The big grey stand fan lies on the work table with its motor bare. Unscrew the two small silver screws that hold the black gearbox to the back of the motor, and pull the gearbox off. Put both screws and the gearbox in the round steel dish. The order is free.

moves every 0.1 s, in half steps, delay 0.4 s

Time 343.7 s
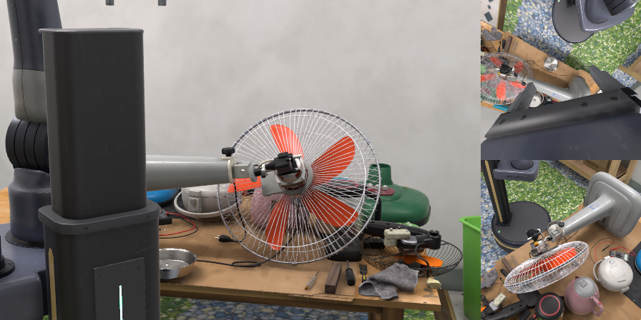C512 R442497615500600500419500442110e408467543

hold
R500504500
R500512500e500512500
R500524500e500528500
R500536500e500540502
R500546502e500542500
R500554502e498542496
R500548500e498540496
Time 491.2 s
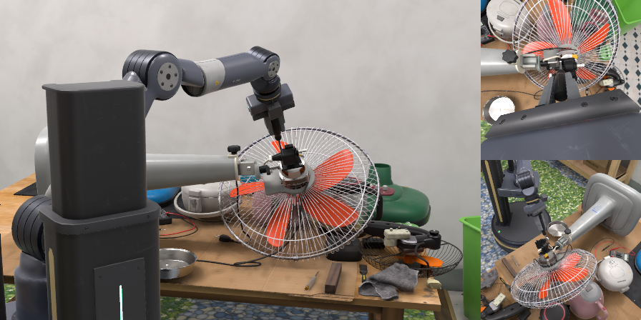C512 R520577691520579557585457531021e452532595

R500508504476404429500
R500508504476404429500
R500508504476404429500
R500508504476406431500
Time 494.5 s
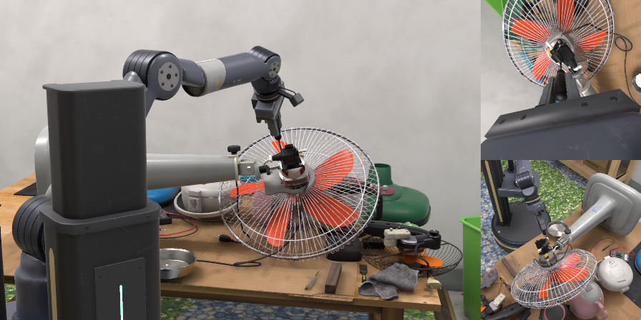C512 R520577692518579559451559436021e452531595

R500498498524594569500
R498498498522594567500
R498498498522596571500
R498498498524596571500
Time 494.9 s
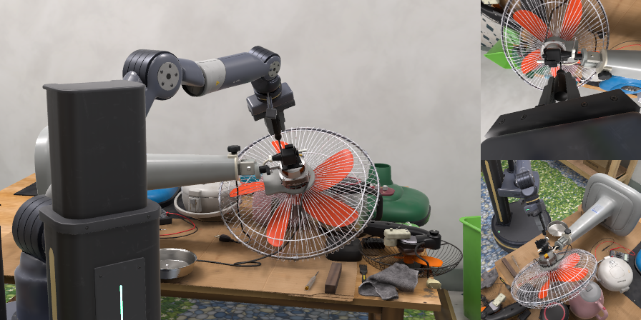C512 R520576692519579559403523500021e452531595

R500500498524596571500
R498498498524596569500
R498498498522596569500
R498498498522594569500
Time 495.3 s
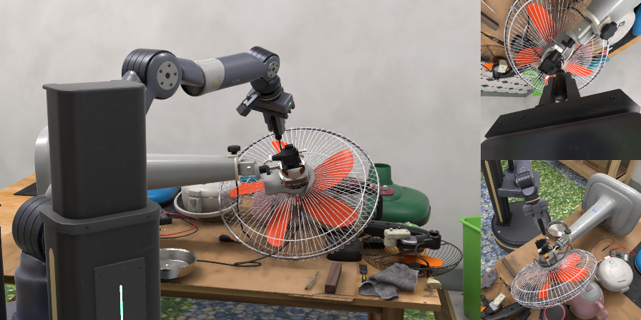C512 R520576692519579558428471563021e452531595

R498500500524594569500
R498500498524596571500
R498498498524596569500
R498498500522594567500
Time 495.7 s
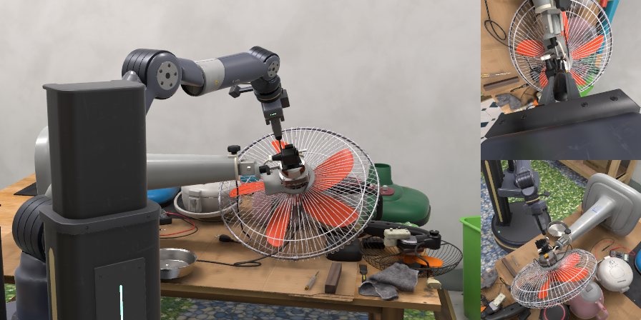C512 R520576691520580557507441580021e452532595

R496498500522594569500
R496498498524594569500
R498498498524596569500
R498498500520588563500
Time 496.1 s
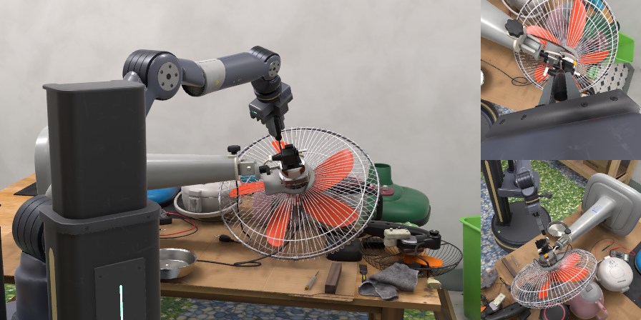C512 R520577691519580557581455536021e452532595

R498498500513554538500
R498498498506520514500
R498498498
hold
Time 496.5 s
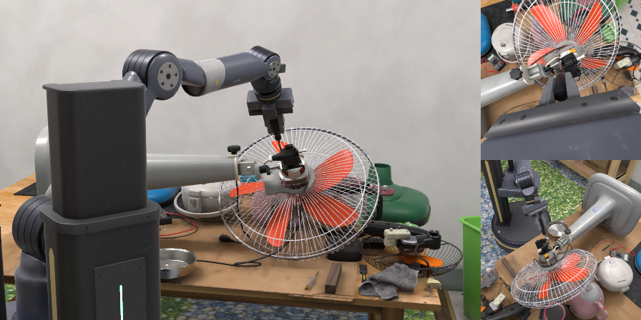C512 R520577691518580557594503466021e453532595

hold
R500502502
R500506504498494496500
R500508504491460472500
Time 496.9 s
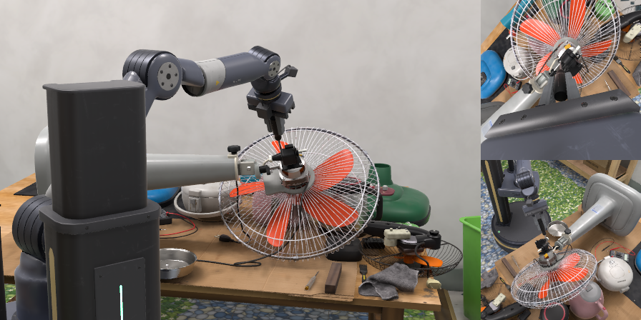C512 R520577691518580557586515452021e452532595

R500508504482424445500
R500508504478410433500
R500508504476404429500
R500508504476404431500
R500508504476402429500
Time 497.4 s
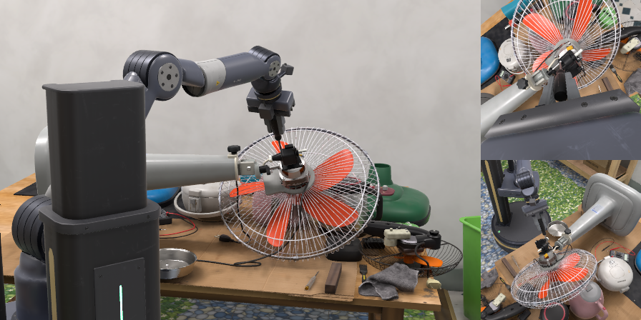C512 R520577691519580557597494477021e453532596

R500508504476404431500
R500508504476404431500
R500508504476402429500
R500508504476404431500
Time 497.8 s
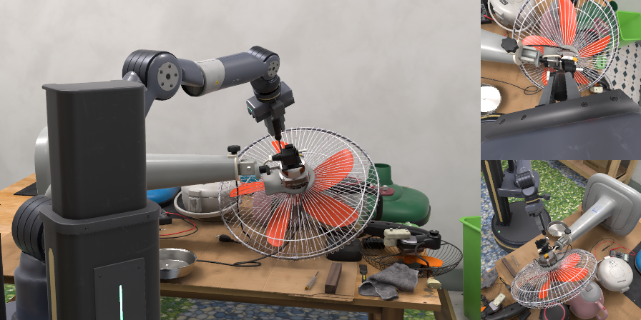C512 R520577691520579557572448546021e452532595

R500508504476404431500
R500508504476404429500
R500508504476406429500
R500508504474404429500
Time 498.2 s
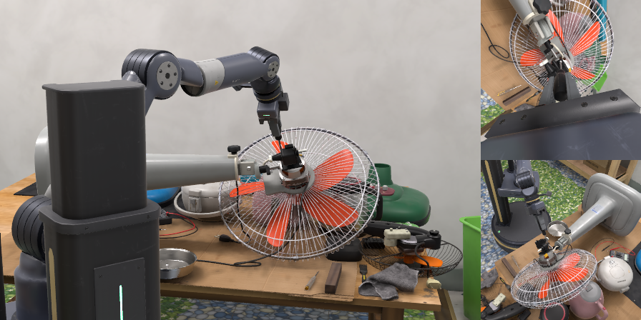C512 R520576692520579558493442581021e452531595

R500508504476404429500
R500508504476404429500
R500508504476406431500
R500508504476406431500
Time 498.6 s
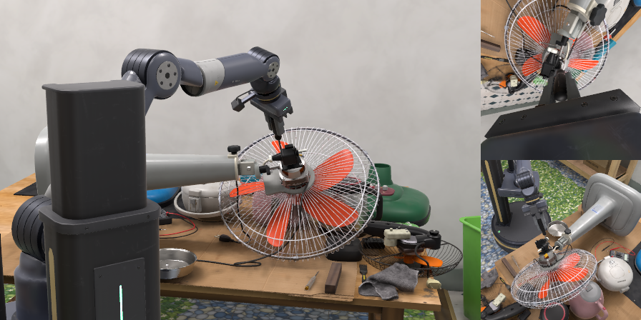C512 R520576692520578559419479555021e452531595

R500508504476404429500
R498508504476404429500
R500508504478406429500
R500508504478404429500
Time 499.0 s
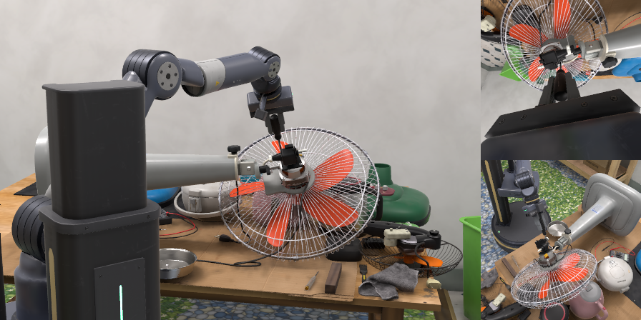C512 R520576692518579559406532487021e453532595

R500508504476404429500
R500508504476402427500
R500508504478404429500
R500508504480410435500
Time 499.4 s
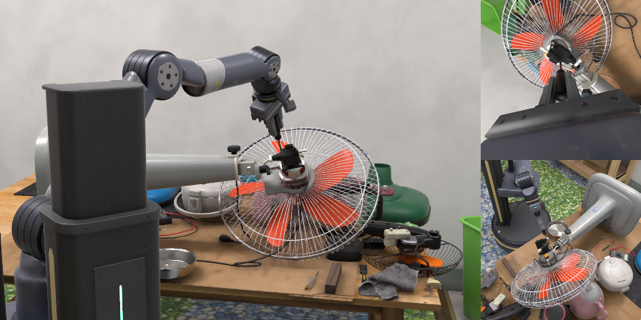C512 R520576692518579559463561430021e453532595

R500508504487444460500
hold
hold
R500508504500498498500
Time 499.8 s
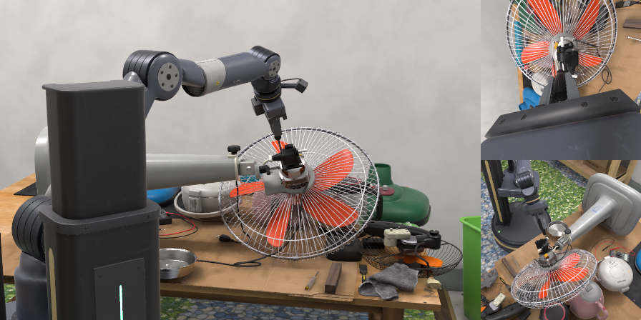C512 R520577691518580558547545424021e453532595

hold
hold
R500502502
R498498500502506506500
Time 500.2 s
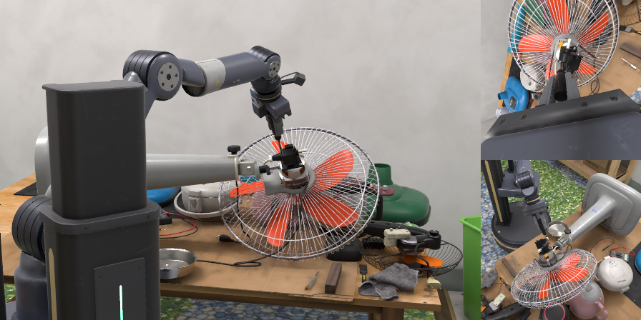C512 R520577691518580558557540428021e453532595

R498498500509540528500
R498498500518574555500
R500498500522590565500
R500498498522594569500
R500498498522592567500
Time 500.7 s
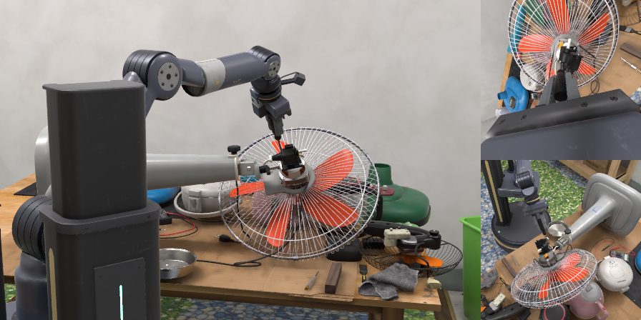C512 R520576692518580558551543425021e452532595

R500498500522592567500
R500496500524596569500
R498498500522594569500
R498498498522594569500
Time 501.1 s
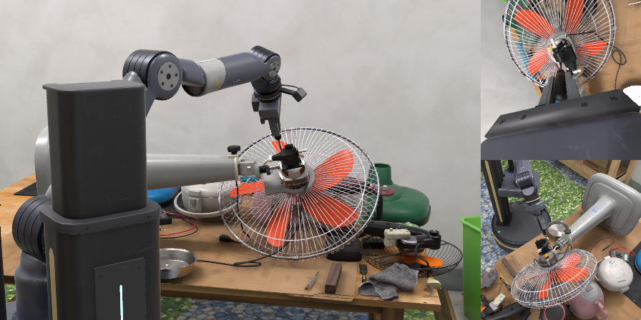C512 R520576692518579558472561426021e452532595

R500498498524594569500
R500498498524592567500
R500498498522594569500
R498498498522592569500
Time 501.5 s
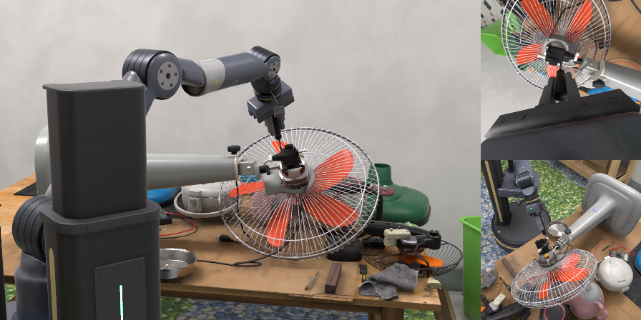C512 R520576692519579558409536480021e452531595

R498498498524594569500
R498498498522594569500
R498498498522594569500
R498500500524594569500
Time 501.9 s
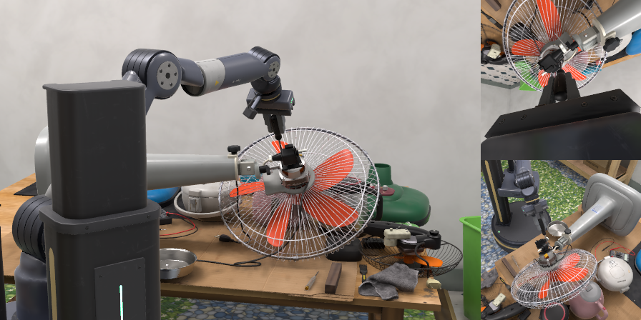C512 R520576692519579558414485549021e452531595

R498498498524592567500
R498498498522594567500
R498498498522594569500
R498500500522594569500
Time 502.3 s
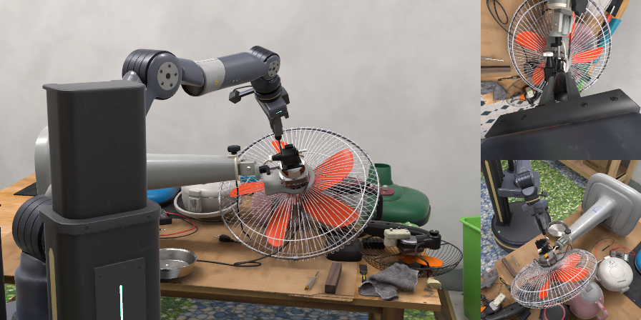C512 R520576691520579558483445582021e452531595

R498498498522588565500
R498498498513556538500
R498498498506520514500
hold
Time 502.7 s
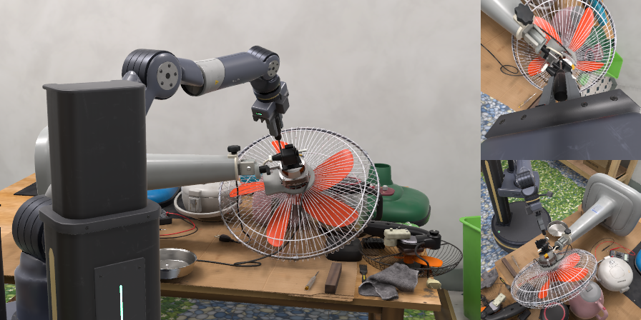C512 R520576691519580557564445554021e452532595

R500498500500500500500
hold
hold
hold
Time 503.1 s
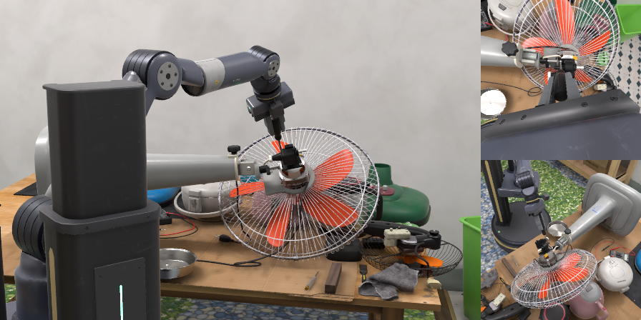C512 R520577691519580557589461524021e452531595

hold
R498498498
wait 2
R498504502
R500508504498494496500
R500508504491460472500
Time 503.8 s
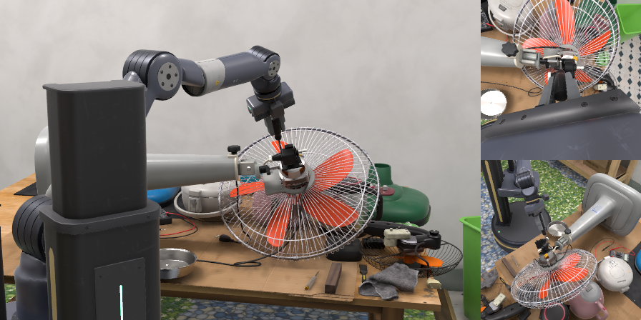C512 R520577691519580557589461525021e452532595

R500508504482426445500
R500508504478408433500
R500508506476406433500
R500508506476404431500
R500508504478406431500
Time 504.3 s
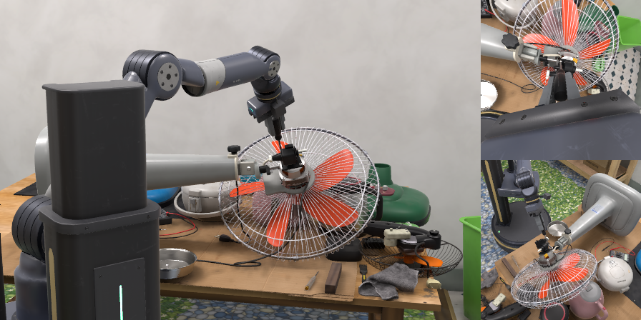C512 R520577691520579557568447550021e452532595

R500508504476404431500
R500508506476404431500
R500508506476406431500
R498508506476404429500
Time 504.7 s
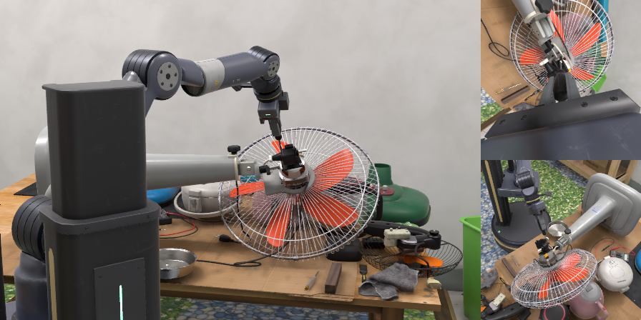C512 R520576691520579558490443581021e452531595

R498508506476404429500
R500508504478406431500
R500508504476404431500
R498508504476404431500
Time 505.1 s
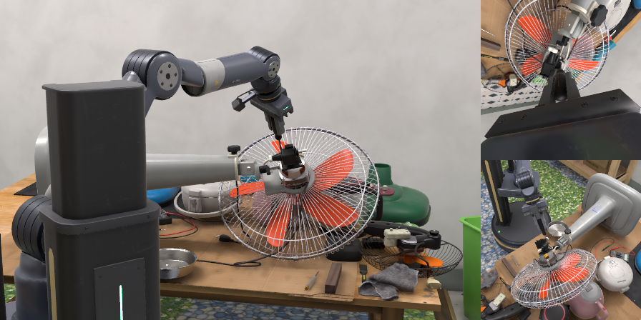C512 R520576692520579559417481553021e452531595

R498508504476406431500
R498508504476404429500
R500508504478406431500
R500508504478406431500
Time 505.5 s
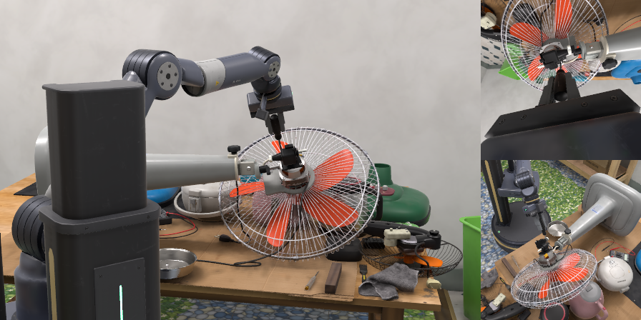C512 R520576692519579559407533486021e452532595

R500508504476404431500
R500508504476404429500
R500510504478404431500
R500510504478410433500
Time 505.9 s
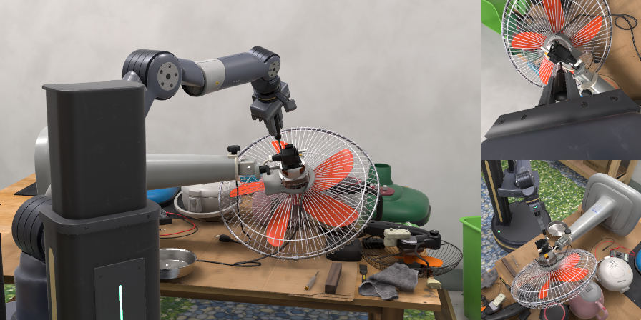C512 R520576692518579559464561429021e453532595

R500508504487446460500
R500508504496480486500
hold
hold
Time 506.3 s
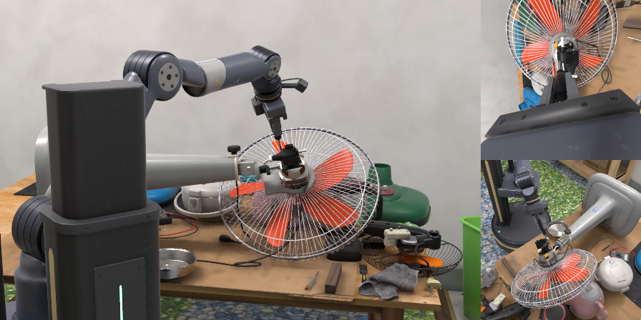C512 R520576692518580558548544424021e453532596

R498504502
R496498502
R490486504500504504500
R484470509504514510500
R484460511515540531500
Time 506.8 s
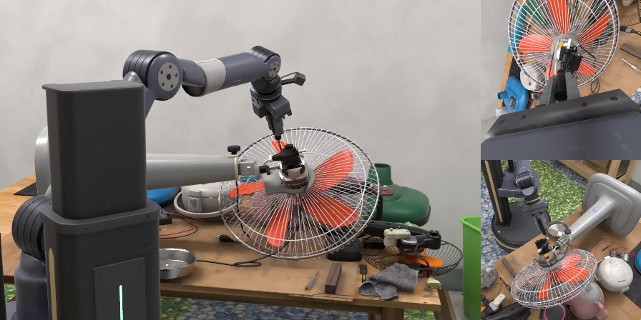C512 R520576691518579558557540428021e453532595

R488458512526568551500
R496462508528580561500
R502466506528582565500
R508476502528580567500
